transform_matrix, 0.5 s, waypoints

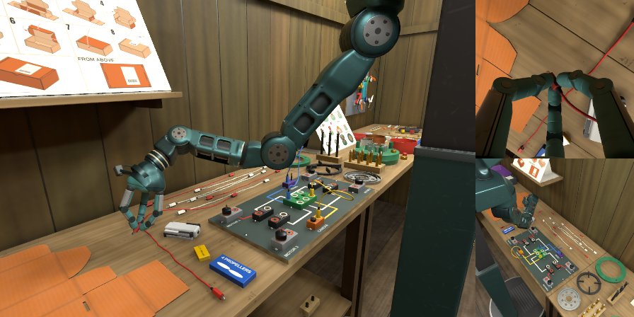R 441 450 64, 1 33 -95, -2 -95 -33, 7, tips 0 -11 150, 10 6 151, -11 6 151. Base. Camera -172 689 396, 69 -68 -27, -71 -71 -3
matrix: 1.000 -0.016 0.012 0.441 -0.019 -0.945 0.325 0.450 0.006 -0.326 -0.946 0.064; gripper: 0.007; thumb: 0.000 -0.011 0.150; index: 0.010 0.006 0.151; middle: -0.011 0.006 0.151
base: 0.000 0.000 0.000

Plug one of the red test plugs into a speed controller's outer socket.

matrix: 1.000 -0.017 0.010 0.404 -0.019 -0.946 0.325 0.449 0.004 -0.325 -0.946 0.059; gripper: 0.013; thumb: 0.000 0.007 0.139; index: -0.017 -0.009 0.131; middle: 0.017 -0.010 0.130
